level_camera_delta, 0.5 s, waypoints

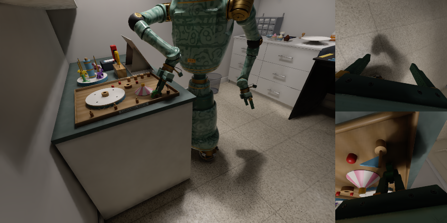R -78 388 811, -47 85 -25, 47 1 -88, 16. L 622 691 1061, 33 89 -32, -10 -31 -95, 110. Base. Camera 1233, -4 55 83, 100 6 0

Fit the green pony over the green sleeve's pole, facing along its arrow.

R501420500500504500494 L500500500 B500500500
